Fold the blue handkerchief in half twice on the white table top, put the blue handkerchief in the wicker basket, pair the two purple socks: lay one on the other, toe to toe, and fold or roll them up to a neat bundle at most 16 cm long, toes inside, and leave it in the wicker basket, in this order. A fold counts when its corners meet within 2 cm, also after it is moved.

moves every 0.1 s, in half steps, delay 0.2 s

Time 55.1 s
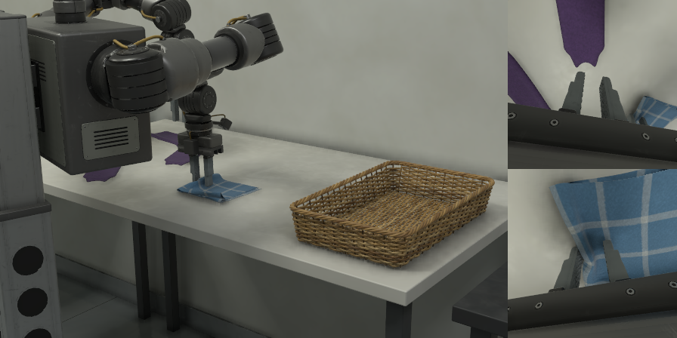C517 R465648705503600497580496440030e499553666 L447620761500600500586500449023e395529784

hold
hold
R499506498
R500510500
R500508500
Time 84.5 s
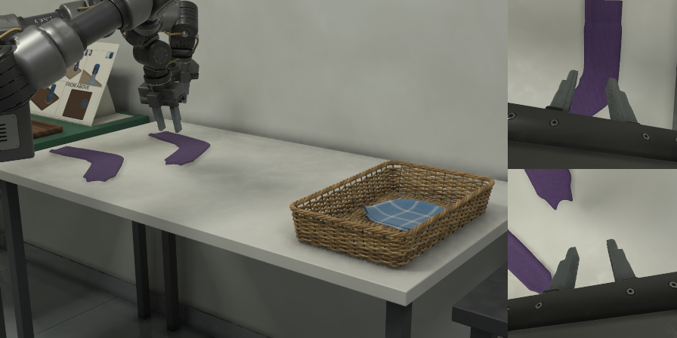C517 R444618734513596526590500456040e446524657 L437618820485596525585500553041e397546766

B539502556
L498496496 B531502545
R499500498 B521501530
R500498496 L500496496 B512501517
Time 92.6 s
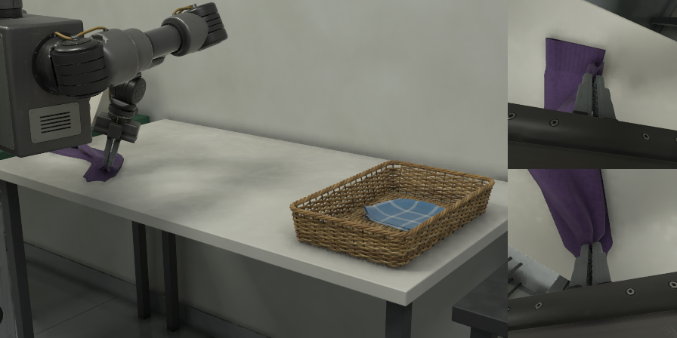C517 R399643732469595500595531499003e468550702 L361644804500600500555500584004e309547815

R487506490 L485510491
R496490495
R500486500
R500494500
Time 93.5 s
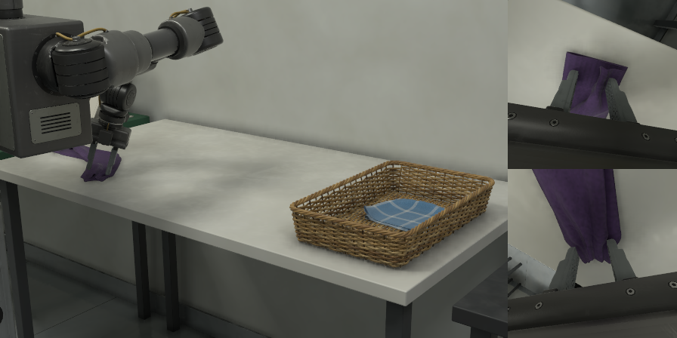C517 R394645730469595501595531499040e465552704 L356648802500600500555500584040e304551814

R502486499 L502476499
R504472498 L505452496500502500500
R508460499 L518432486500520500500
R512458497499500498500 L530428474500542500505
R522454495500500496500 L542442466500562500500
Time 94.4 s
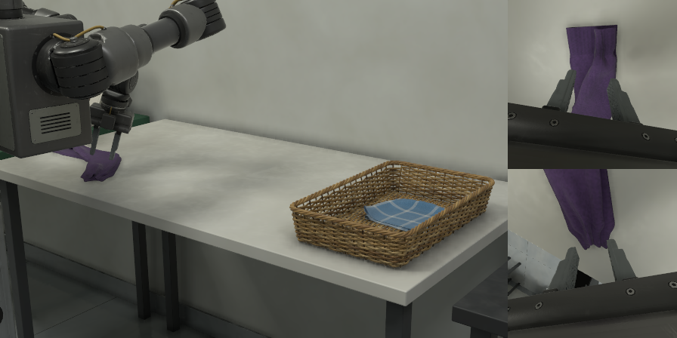C517 R398634729472596501596528499040e468542701 L364632795500600500582500557045e311541814

R563476485501500487500 L548486459500578500500
R567478484498500486500 L550486460500578500500
R566478486498500486500e511458471 L550486460500578500506e566478491
R566480486500500485500 L548486461500578500500e566476486
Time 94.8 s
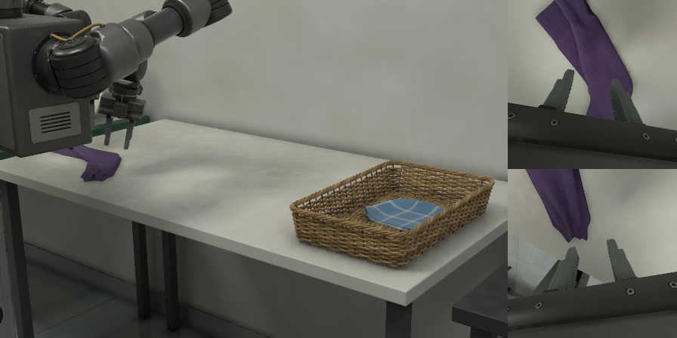C517 R410627726480598501598521499040e472534695 L374629788500600500600500506050e325536814

R565480484500500485500 L548486461500576500500
R563480485501500487500 L548486459498576501500
R560482487499500487500 L548486461498578501500
R552484488499500487500 L548486461500578500500
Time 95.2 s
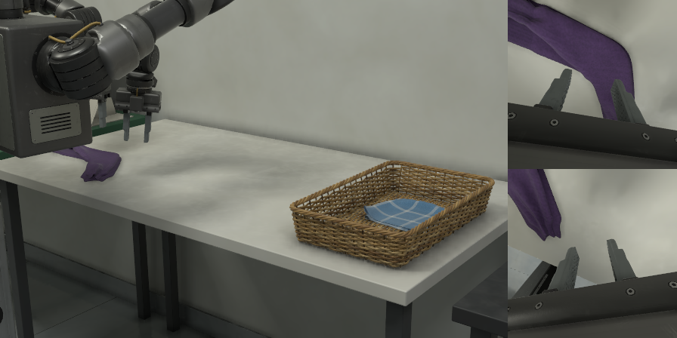C517 R423623723490599500599510499040e474526689 L384626780500600501588501453056e339532811

R542486490500500489500 L547486462499574498506e556482478
R531490491499500494500 L535490471499558498500
R524492494500500496500 L522492481500538500500
L511496491500518500500
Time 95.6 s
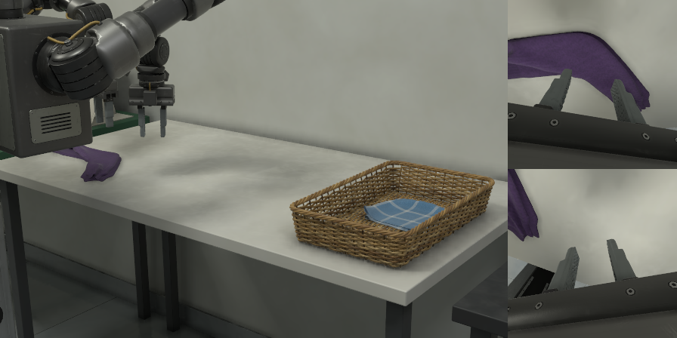C517 R434620721498600500600502499040e476522684 L394623772500600500552501414056e351529808

R504498500
hold
hold
hold
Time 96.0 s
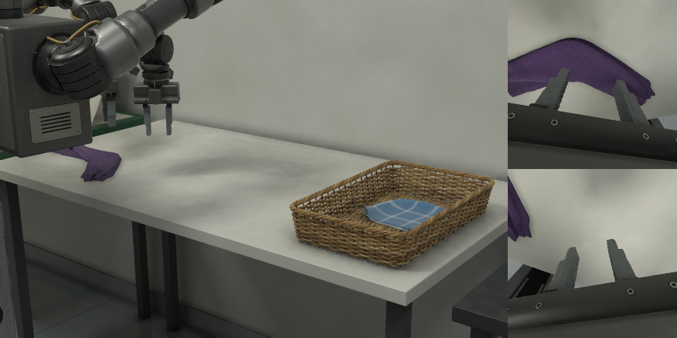C517 R437619720500600500600500499040e477521682 L397622769500600500535501406062e355528806

hold
hold
hold
L495518498500502500500
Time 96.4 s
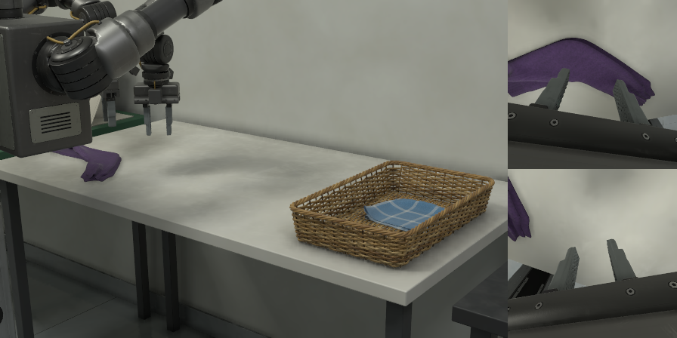C517 R437619720500600500600500499040e477521682 L397622769500600500536500407062e355528806

L489536494
L481562491500504500500
L478578490500506500500
L478584490500506500500
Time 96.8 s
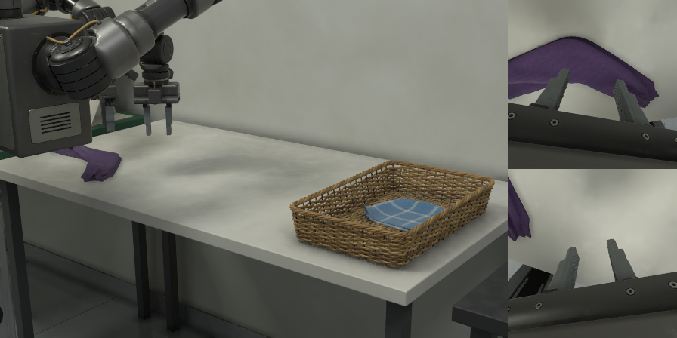C517 R437619720500600500600500499040e477521682 L395627769500600500535500406062e356531807

L483578492500504500500e515560509
L491560495
L497544499
L500530500
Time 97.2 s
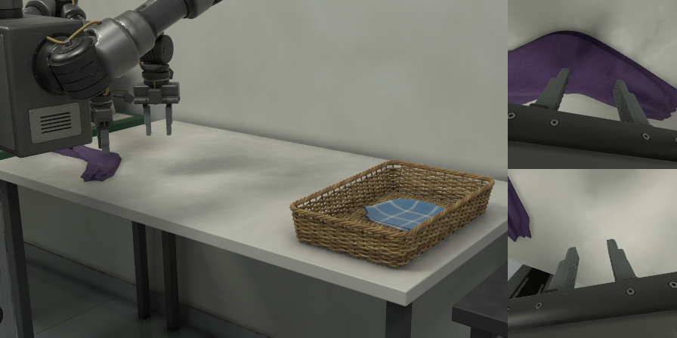C517 R437619720500600500600500499040e477521682 L391643767500600500532500405062e359544809

L498522501
L500512500
hold
hold
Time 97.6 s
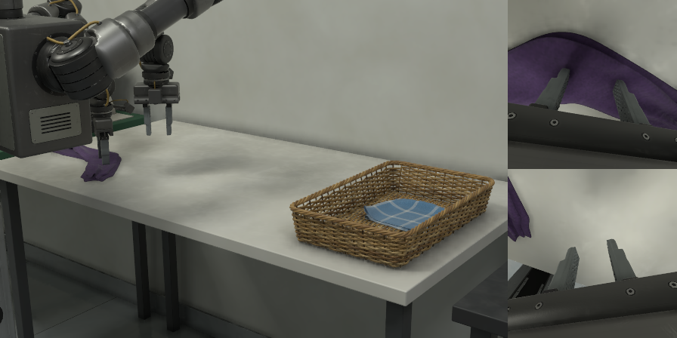C517 R437619720500600500600500499040e477521682 L391649767500600500531500405062e360550809

hold
L498504501500500500490
L496504500500500500490
L495504498500500500490
L495506498500500500490
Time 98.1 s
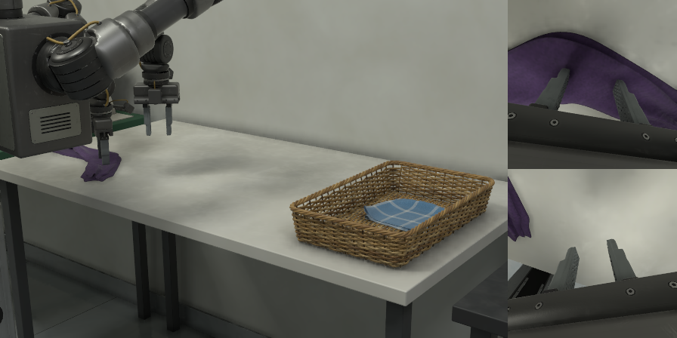C517 R437619720500600500600500499040e477521682 L391649767500600500531500405062e360550809

L496504500500500500490
L493504499498500501490
L493506499499500503490
L493504499501500502490
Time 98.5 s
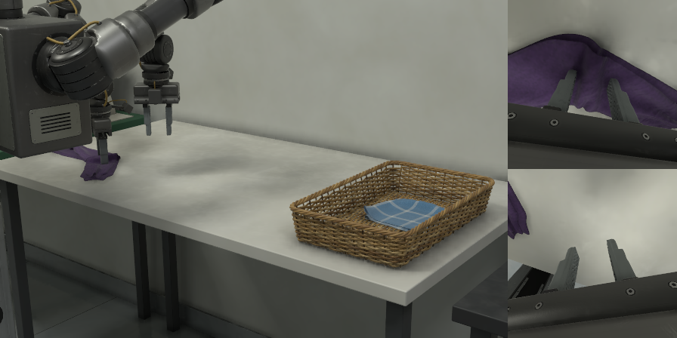C517 R437619720500600500600500499040e477521682 L391649766500600500531500405042e360550809

L496502500500500500490
L496500500500500500490
L495500498500500500490
L495500498500500500490
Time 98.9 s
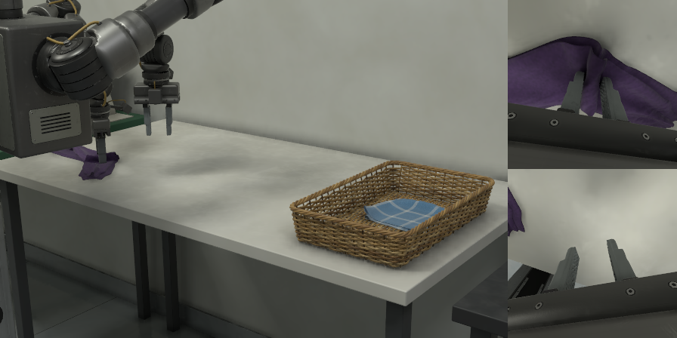C517 R437619720500600500600500499040e477521682 L390649766500600500531500405023e359550810

L497500499500500500493
L498500501500500500494
hold
hold
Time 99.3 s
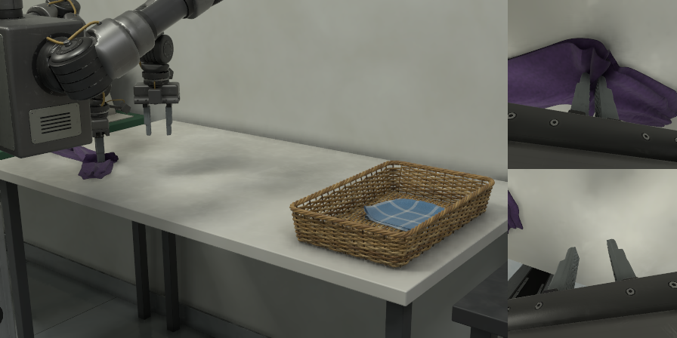C517 R437619720500600500600500499040e477521682 L389649766500600500531500405009e359550810

hold
L500486500
L501468502
L501442506
L500424509e474430496
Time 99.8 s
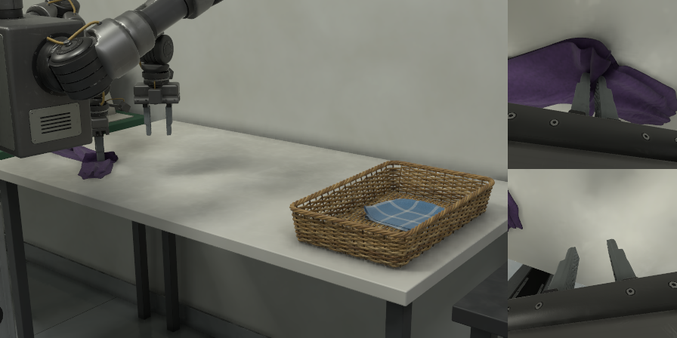C517 R437619720500600500600500499040e477521682 L389647766500600500531500405009e359549810

L503408516
L503402527
L504400538
L505402546
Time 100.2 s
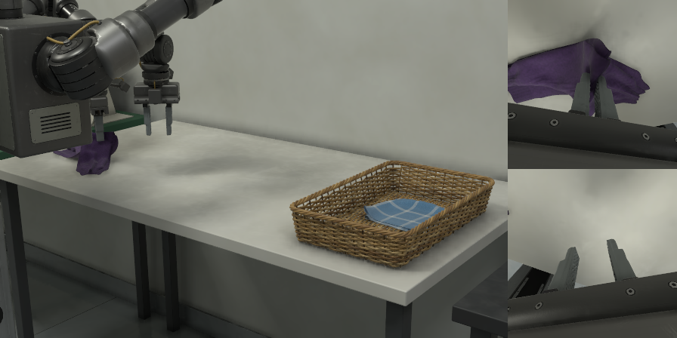C517 R437619720500600500600500499040e477521682 L389629770500600500531500405009e351533809

L505406550e444440487
L506406552e449432479
L506408552e455428472
L507406551e462440473
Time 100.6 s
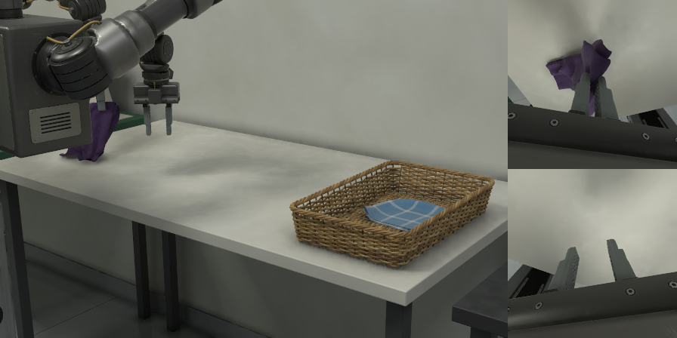C517 R437619720500600500600500499040e477521682 L390612778501600500531500405009e341524808

L506408552e468440468
L506410552e475440463
L506408552e482440460
L507410550e491440454
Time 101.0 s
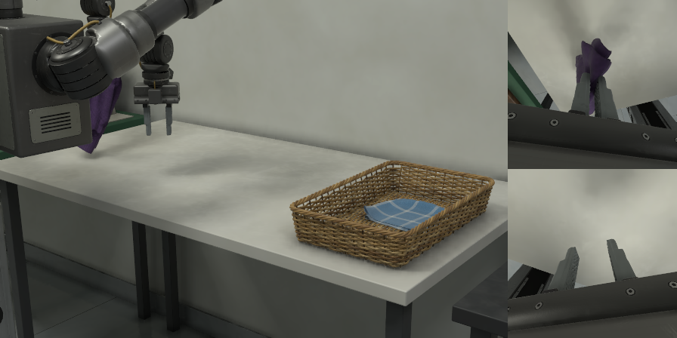C517 R437619720500600500600500499040e477521682 L391593789500600500531500405009e333511802

L504420544501500502500e498448457
L503436536e503462468
L502456525
L503472516
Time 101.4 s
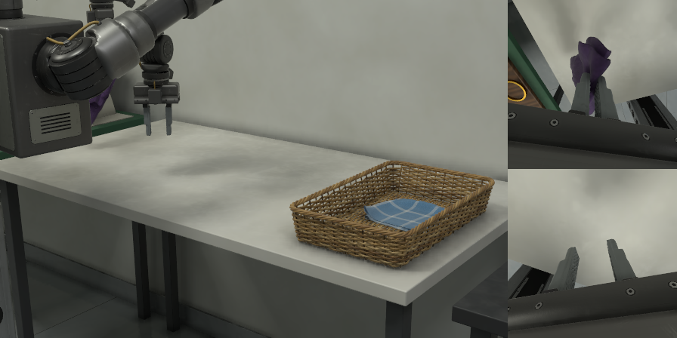C517 R437619720500600500600500499040e477521682 L392576798500600500531500405009e330499794

L501488508
hold
L500500500
hold
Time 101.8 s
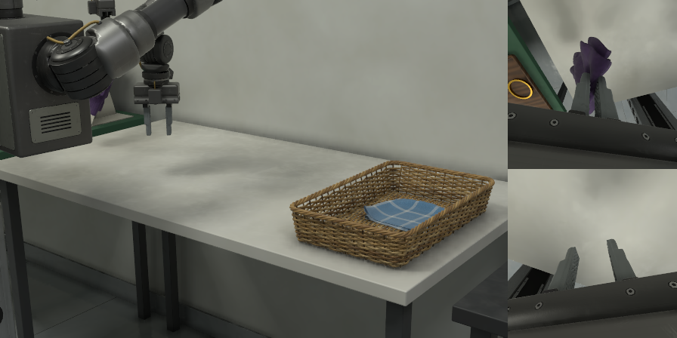C517 R437619720500600500600500499040e477521682 L393571801500600500531500405009e331496791

hold
hold
hold
hold
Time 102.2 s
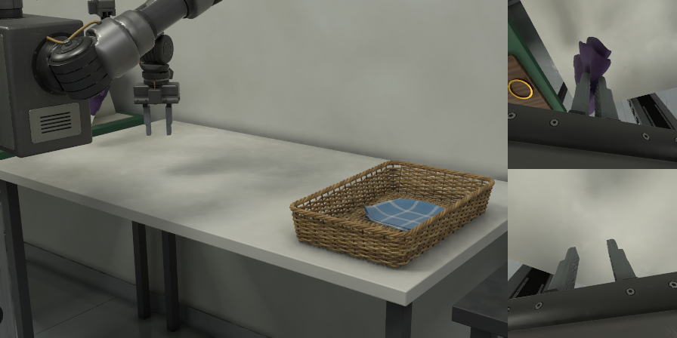C517 R437619720500600500600500499040e477521682 L393571802500600500531500405009e331496791

hold
hold
hold
hold
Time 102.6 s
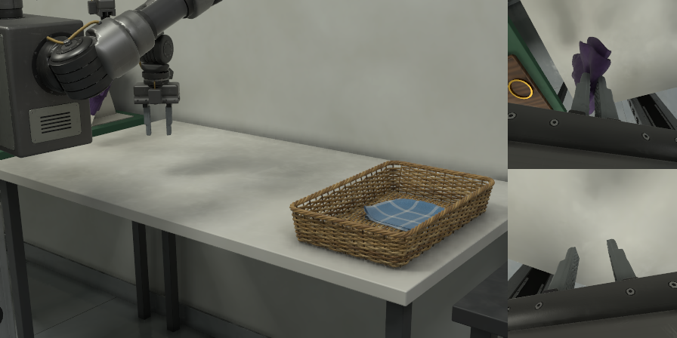C517 R437619720500600500600500499040e477521682 L393571801500600500531500405009e331496791

hold
B500500495
B499500488
B499500479
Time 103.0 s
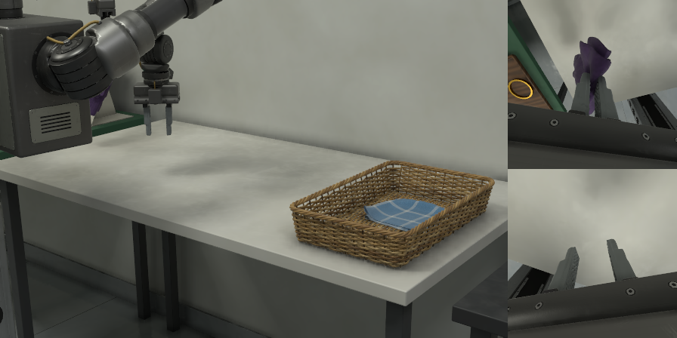C517 R437619720500600500600500499040e477521682 L393571801500600500531500405009e331496791

B498500472
B498500465
R501500497 B497500457
L501500497 B497500451
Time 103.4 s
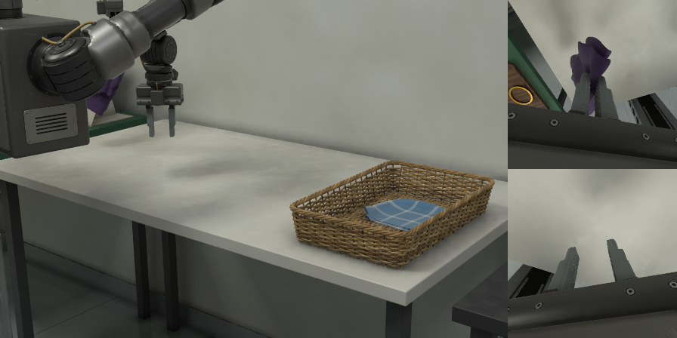C517 R440619714500600500600500492040e478521676 L401571798500600500525500403009e337496792

B497500444
L503498497 B497500440
B496500433
B495500428
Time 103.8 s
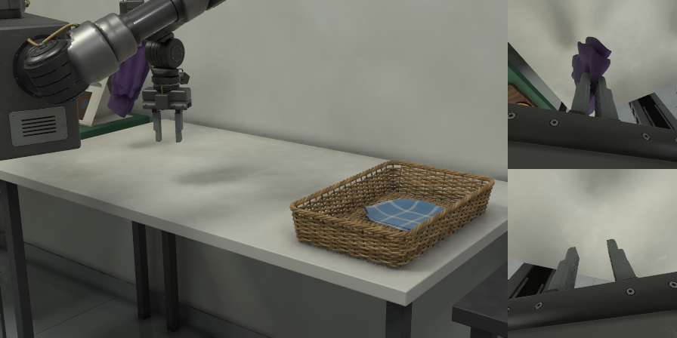C517 R446619700500600500598500478040e477521658 L420571789500600500511500401009e354496792

L499500498500502500500 B495500423
B495500421
B495500418
B495500415
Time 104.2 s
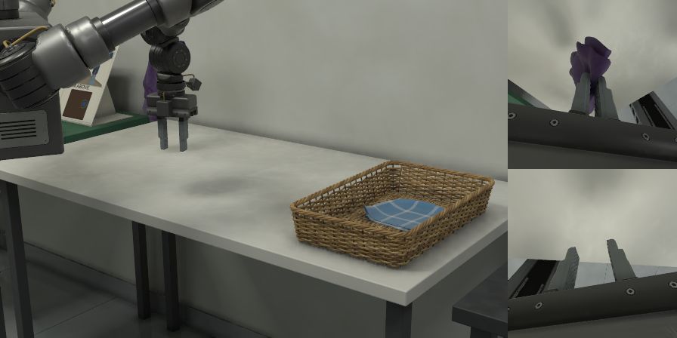C517 R450619679500600500591500458040e473521632 L444571772500600500489500401009e380496788

R499500498 L499498498 B495500412
B495500412
L499498498 B494500412
B494500411
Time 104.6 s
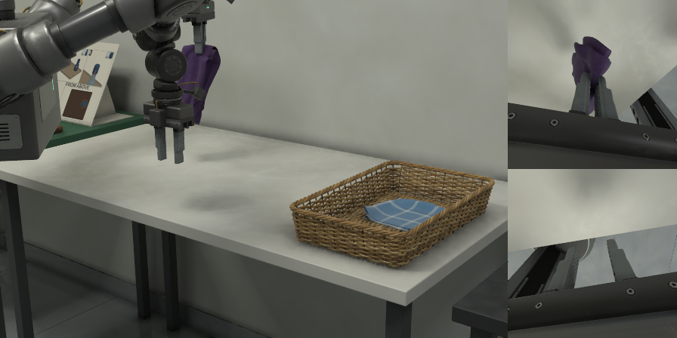C517 R450619654500600500578500437040e460521603 L466571745500600500465500406009e408496778

B495500414
B495500415
B495500418
B495500420
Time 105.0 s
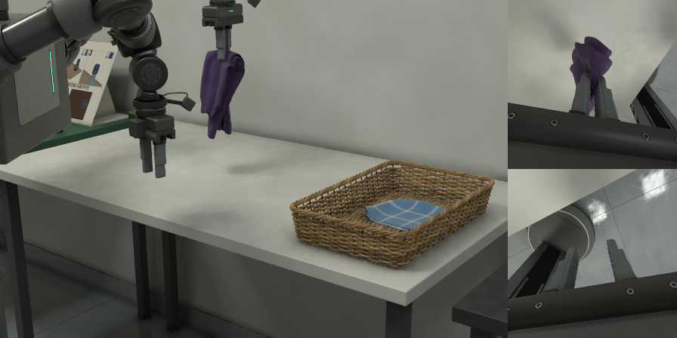C517 R443619629500600501560500420040e440521577 L481571714500600500443500418008e433496759

B495500425
B495500430
B496500435
B496500441
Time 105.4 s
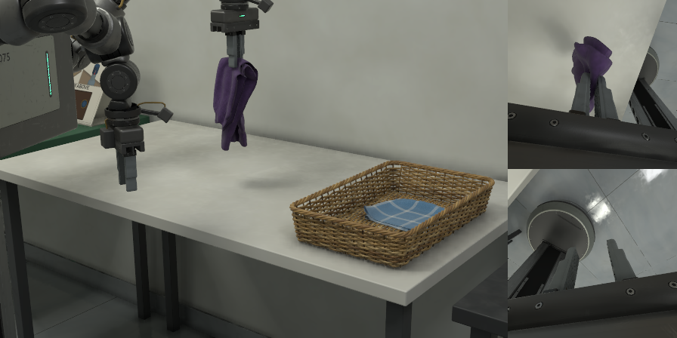C517 R432619609500600501540501408040e417521559 L488571683500600500426500433008e452496738

L501500502 B497500447
B497500453
R501498502 B497500460
L499500503 B497500467
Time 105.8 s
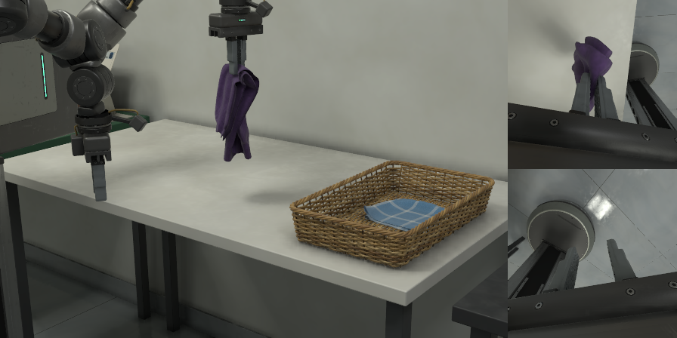C517 R421619596500600501524500403040e396521549 L489571659500600500416500446008e462496719

B498500474
R501500502 B499500482
L502500504 B500500491
B502500497
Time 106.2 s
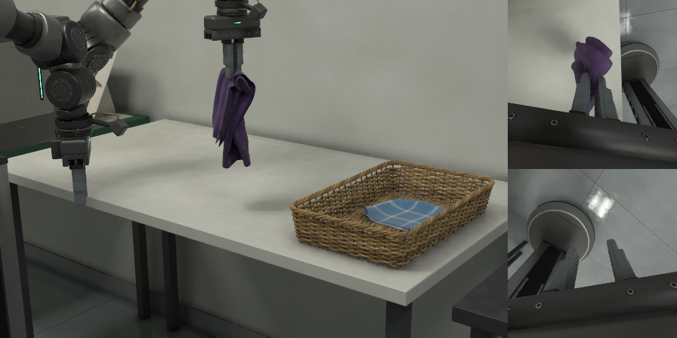C517 R414619590500600500515500401040e384520545 L487571647500600500411500454008e467496707

R501500502 B511500500
B523500501
L504502494500500500500 B537500502
B547500503
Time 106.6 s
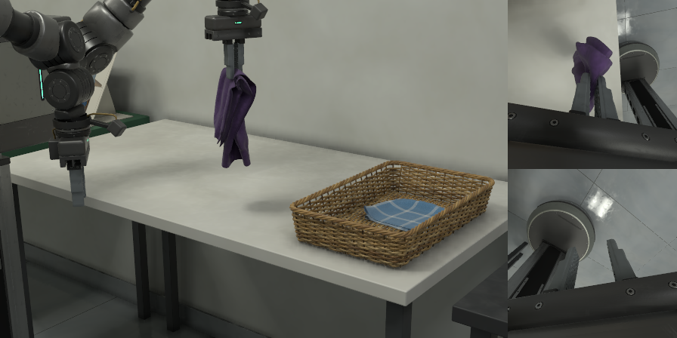C517 R414618589501600500514500401040e383521543 L488570645500600500410500455008e469496704

B557500503
B563501503
B566501503
B566500501
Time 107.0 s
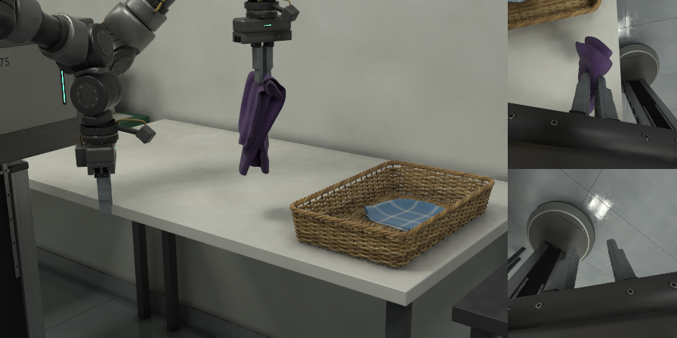C517 R431619575500600500514500401040e397521532 L505571631500600500411500455008e483496693

B564500498
B560500499
B551500501
B540500500
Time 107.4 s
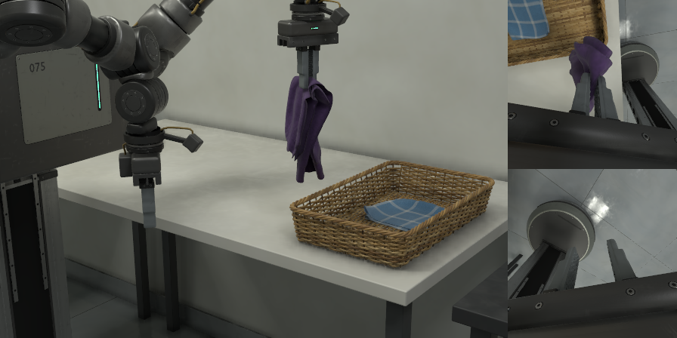C517 R453619558500600500514500401040e419521515 L527571615500600500411500455008e504496676

B528500500
B515500500
hold
hold
